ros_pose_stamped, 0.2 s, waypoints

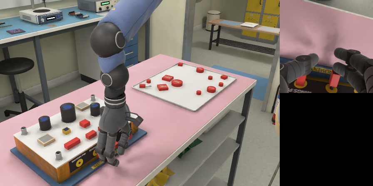R 577 117 51, 0 3 -100, -13 99 3, 27, tips 0 -26 176, 15 24 178, -15 24 178. Base. Camera 108 608 616, 54 -70 -46, -79 -61 0
pose: {position: {x: 0.5767, y: 0.1168, z: 0.0514}, orientation: {x: -0.063, y: 0.998, z: 0.014, w: 0.003}}
gripper: {position: 0.0270}
thumb: {thumb_x: 0.0000, thumb_y: -0.0257, thumb_z: 0.1765}
index: {index_x: 0.0152, index_y: 0.0237, index_z: 0.1783}
middle: {middle_x: -0.0152, middle_y: 0.0239, middle_z: 0.1783}
base: {forward: 0.0000, left: 0.0000, turn_left: 0.000}

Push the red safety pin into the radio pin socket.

pose: {position: {x: 0.5840, y: 0.1159, z: 0.0514}, orientation: {x: -0.062, y: 0.998, z: 0.013, w: 0.003}}
gripper: {position: 0.0275}
thumb: {thumb_x: 0.0000, thumb_y: -0.0255, thumb_z: 0.1764}
index: {index_x: 0.0152, index_y: 0.0238, index_z: 0.1782}
middle: {middle_x: -0.0152, middle_y: 0.0237, middle_z: 0.1783}
